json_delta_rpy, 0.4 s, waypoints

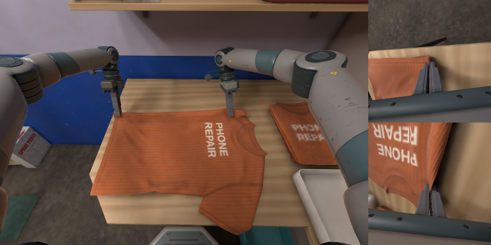R 667 -223 832, -39 -20 -90, 92 0 -40, 4. L 669 317 833, -40 0 -91, 91 0 -40, 4. Base. Head 0 50. Camera 134 1 1406, 64 0 -77, 0 -100 0

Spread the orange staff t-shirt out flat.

{"right": {"position": {"x": 3.5, "y": -0.7, "z": -6.3}, "rotation": {"roll": -0.5, "pitch": 2.4, "yaw": 0.0}, "grip": 0.17}, "left": {"position": {"x": 0.2, "y": 0.3, "z": 0.0}, "rotation": {"roll": 0.0, "pitch": 0.3, "yaw": 0.0}, "grip": 0.01}}
